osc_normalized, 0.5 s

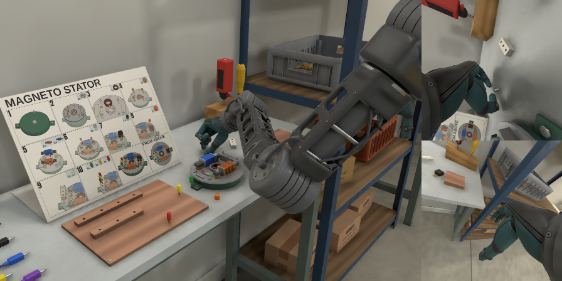R 384 -31 109, 0 0 -100, 100 0 0, 86, tips 15 -4 125, 24 97 125, 6 98 125, -10 40 66. L 562 466 10, 4 57 -82, -100 4 -3, 10, tips 17 -29 106, 18 -64 108, 7 -44 74, -10 -40 66. Base. Camera -473 733 529, 88 -25 -41, -27 -96 1

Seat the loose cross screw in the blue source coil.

[0.000, 0.000, 0.000, 0.000, 0.000, 0.000, -0.80, 0.000, 0.000, 0.000, 0.000, 0.000, 0.000, 0.000, 0.000, 0.000, 0.000, 0.000, 0.000, 0.006, -0.014, 0.041, -0.364, 0.136, -0.303, 0.79, 0.000, 0.000, 0.000, 0.000, 0.000, 0.000, 0.000, 0.000, 0.000, 0.000, 0.000, 0.000, 0.000, 0.000, 0.000]
